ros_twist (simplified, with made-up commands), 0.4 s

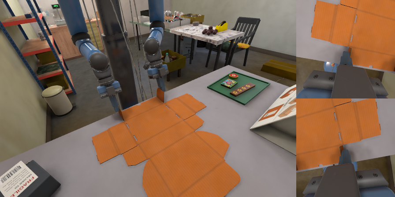R 374 -208 67, 37 0 -93, -3 -100 -1, 0. L 373 53 69, 37 0 -93, 3 -100 1, 0. Base. Camera 891 -288 495, -71 34 -61, 49 87 -9

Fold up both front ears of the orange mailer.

right_twist: {linear: {x: 0.002, y: 0.081, z: -0.066}, angular: {x: 0.00, y: 0.00, z: 0.00}}
right_gripper: {position: 0.000}
left_twist: {linear: {x: 0.002, y: -0.078, z: -0.068}, angular: {x: 0.00, y: 0.00, z: 0.00}}
left_gripper: {position: 0.000}
cmd_vel: {linear: {x: 0.000, y: 0.000}, angular: {z: 0.000}}
